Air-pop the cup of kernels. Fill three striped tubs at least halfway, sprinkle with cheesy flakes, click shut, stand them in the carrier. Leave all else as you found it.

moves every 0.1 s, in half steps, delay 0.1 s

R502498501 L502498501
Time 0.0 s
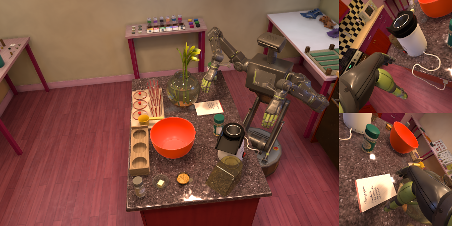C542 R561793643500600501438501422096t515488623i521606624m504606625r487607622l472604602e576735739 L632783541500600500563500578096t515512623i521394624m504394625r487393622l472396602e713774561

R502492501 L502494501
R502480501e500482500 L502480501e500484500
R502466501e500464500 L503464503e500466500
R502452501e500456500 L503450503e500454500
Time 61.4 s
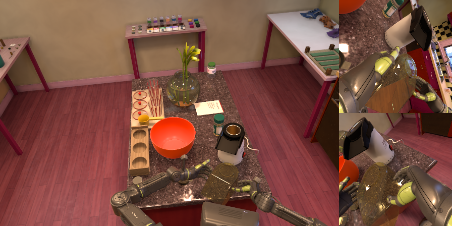C542 R570807444425550544563533570051t516514624i521579625m504580625r488580622l473582609e652790363 L540802459593519470481454413000t565404579i523420605m504414612r487422606l469432592e426780411

R487410499502490501500t503498501e502452522 L516412475497500497500
R490404503502490501500 L517404481497502497500
R490404501t503498501 L518402482499502496500
R490404501501492502500 L517404481499500496500
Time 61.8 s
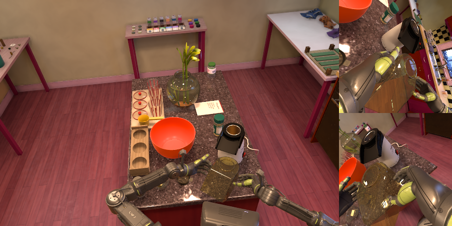C542 R570790443423549540560534573051t516514625i522579625m504580625r488580622l473582609e653780366 L540785457595519473485453413000t565404579i523420605m505416610r487422606l469432592e424773410

R490402503501490502500i501498500 L515402481499500496500e513464515
R490404503502492501500 L516402483499500496500e513462517
R491406505502492501500e488450524 L517404487499500496500m500502504
R493410510502492501500 L518408491499500496500m500501504
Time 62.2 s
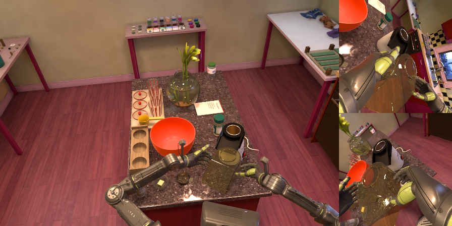C542 R570770443421549537557534575051t515514625i521579625m504580625r488580622l473582609e653771369 L540765456595519477488454412000t565404579i523420605m505417610r487422606l469432592e425766412

R498414521502492501500 L522412504499500496500
R502426537501490502500t504498499 L526426518497500497500
R507438554500490500500 L533440534499498496500
R509454568502492499500 L537454550499498496500m500500504
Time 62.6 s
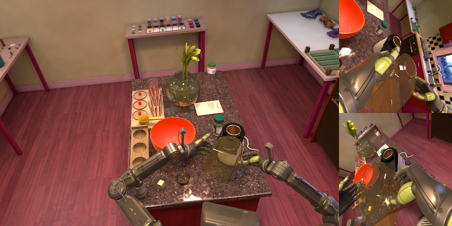C542 R572753448420549534553534577051t515514625i521579625m504580625r488580622l473582609e650762373 L541748459596519480491453412000t565404579i523420605m505417611r487422606l469432592e430759416

R512472578502492501500t503498500 L538470560499500496500
R512484580 L541482565499500496500
R513494582502494501500i501496500 L542492569
R511500584t502498501 L544498569499500498500m500499503
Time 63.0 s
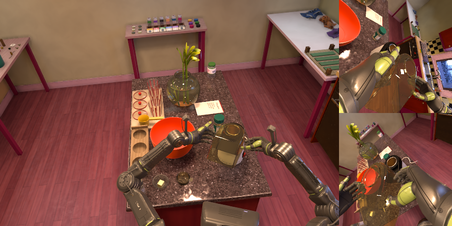C542 R578746464418549531550534579051t516514624i521580625m504580625r488580622l473582609e644759380 L546741475597518484494453412000t565404579i523420605m505417611r487422606l469432592e441756423

R512502586502494499500 L545502570e573496531
R511502584 L545504570e576498526
R508504581i502495500 L542504567501500496500e580498527
R507506575502496501500 L540506561
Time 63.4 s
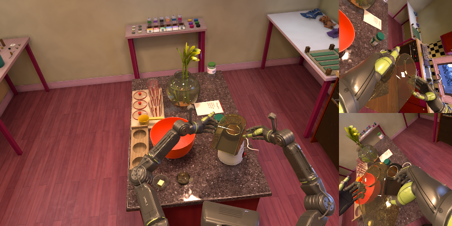C542 R584747483418549529549534580051t516514624i520580625m504580625r488580622l473582609e635758388 L552742492597519485496453412000t565404579i523420605m505415611r487422606l469432592e454755429

R503504563 L537504552
R498508552502496499500 L535508542
R494506539i502494500 L531510529m501501503
R492506529t501499500 L528508517m501502503
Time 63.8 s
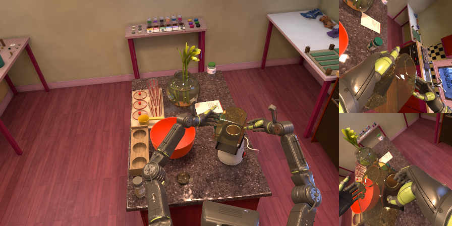C542 R588749498418549528548534581051t516514625i520580625m504580625r488580622l473582609e624754395 L557744507597518487497453412000t565404579i523420605m505415611r487422606l469432592e469755432

R488504518i503494500 L525504508
R484502509501496502500 L523500500
R482498503 L521498492499504498500
hold
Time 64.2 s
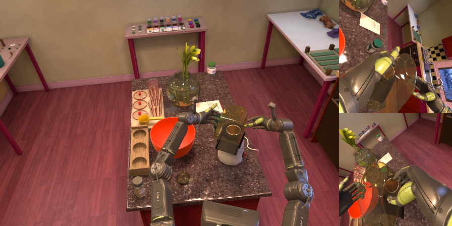C542 R590750503418549529548534581051t515514624i521580625m504580625r488580622l473582609e618751398 L559746512597518487497453412000t565404579i523420605m505416611r487422606l469432592e476754433

Ri501493500 Lm500501503
hold
L520496484
R481500493504494501500 L522496481499504498500
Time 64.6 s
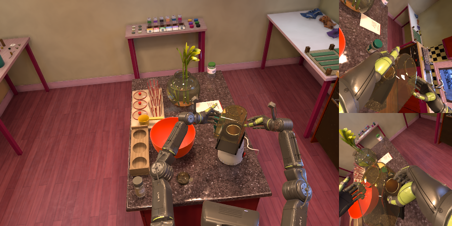C542 R590750503418549529548534581051t515514624i521580626m504580625r488580622l473582609e617751399 L559746513597519487498453412000t565404579i523420605m505416611r487422606l469432592e476754433

R483504490505494503500 L523500479502504499500m500500503
R484508488505494505500t502500500 L521504478
R485510490 L523506477502504499500
R483510492 L522510481502504499500
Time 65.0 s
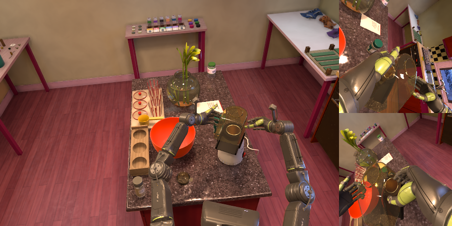C542 R590752502417547529547533582051t515514624i521580626m504580625r488580622l473582609e620754398 L559747511597520488498454411000t565404579i523420605m505416611r487422606l469432592e474755433

R480510495 L518510484
R478508496i502492499 L517510485
R478508496 L517508487
R481506497 L519506486
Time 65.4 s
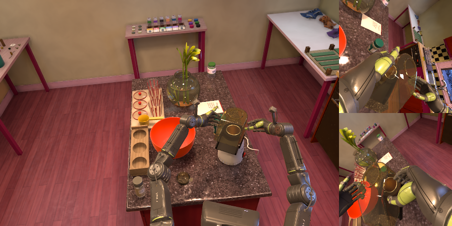C542 R591755502417547529547533582051t515514624i521580625m504580625r488580622l473582609e622757397 L560750511597521489499455411000t565404579i523420605m505416611r487422606l469432592e473757433

R481502497t502501501 L518504484
R480498495i501492500 L518500484
hold
Rt502502500
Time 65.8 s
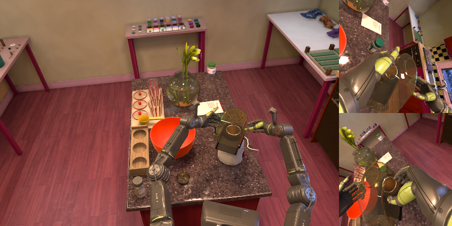C542 R591757502417547529547533582051t515513625i521579625m504580625r488580622l473582609e622758397 L560752511597521489499455411000t565404579i523420605m505416611r487422606l469432592e472758433

Lm500500504
R480496495
R480502495 L518500484
R480506495t502502499 L518506484
R478510496 L519510486
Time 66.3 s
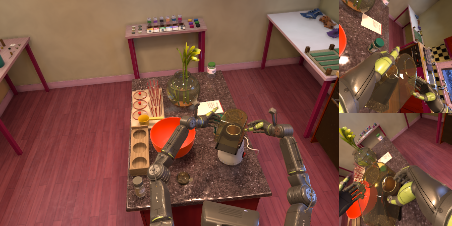C542 R591757502417547529547533582051t515514625i521580626m504580625r488580622l473582609e623758397 L560752511597521489499455411000t565404579i523420605m505415611r487422606l469432592e472758433

R478510496e494506502 L519512486
R478510496e494506502 L519512486
R481506497e490506503 L518508484
R480504495e488506503 L518504484
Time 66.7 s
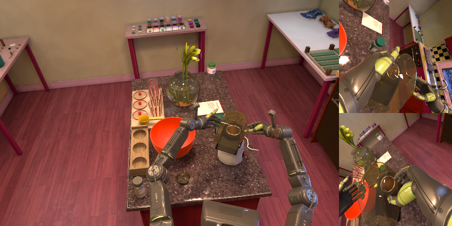C542 R591760502417548529548533582050t515515624i521580626m504580625r488580622l473582609e624760396 L560755511597521489499455411000t565404579i523420605m505415611r487422606l469432592e471759433

R478498496e487502504
Ri502491499
Rt501501501
R481500497
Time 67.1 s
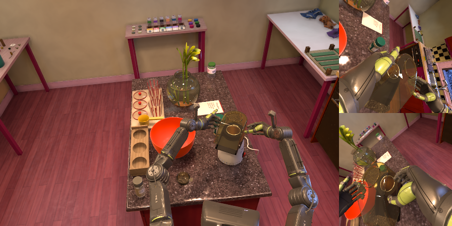C542 R591761502417547529547533582050t515515624i521579625m504580625r488580622l473582609e624761396 L560756511597521489499455411000t565404579i523420605m505416611r487422606l469432592e471760433

Rt502501501
hold
Lm501501503
R482494495i502493499 L517496485
R485496492 L511496489
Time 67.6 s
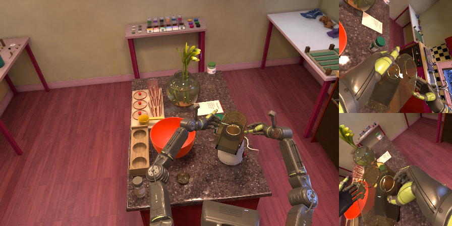C542 R591761502417547529547533582050t515514625i521578625m504580625r488580622l473582609e624761396 L560756511597521489499455411000t565404579i523420605m505415611r487422606l469432592e471760433

R495496489 L497496497
R508496485t500500499i501495500 L474496510
R526496480t499499499 L450498520m500499502
R543500475i499505501 L431500530m499500498
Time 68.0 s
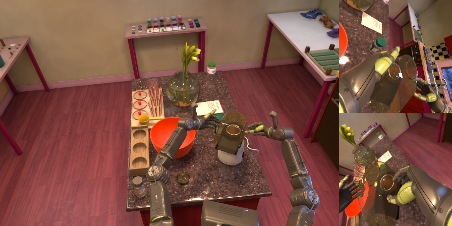C542 R592761500416547528546533583046t517515625i523572625m504580625r488580622l473582609e626761395 L556756513597520487497455411000t565404579i523420605m505416614r487422606l469432592e471760433

R537498477t499499500i498506501 L442500525
R521498486501500502500i499506500 L472498510m500500497
Ri499503500 L493496498
hold
